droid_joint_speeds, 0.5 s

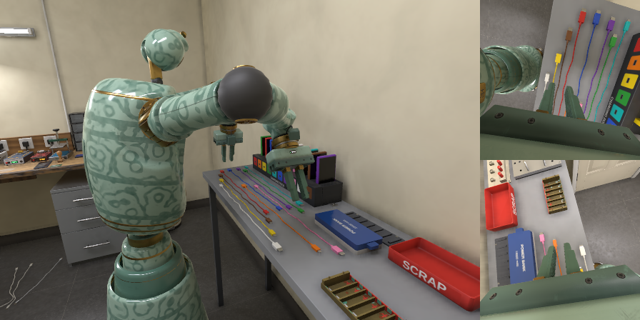R joints 142 69 -138 131 -149 127 -79, 383 -425 139, -2 -53 -85, -100 1 1, 17. L joints 115 19 -102 123 -115 107 -22, 358 76 120, -1 21 -98, 100 0 -1, 21. Torso joints 248. Base. Camera 35 -956 406, 33 91 -26, 93 -35 -4

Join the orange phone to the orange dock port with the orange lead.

[-0.65, 0.01, 0.15, -0.25, -0.16, -0.44, 0.25, 0.84, -0.26, -0.31, -0.17, -0.51, -0.13, -0.18, -0.08, 0.81, 0.004, 0.000, 0.000, 0.000]
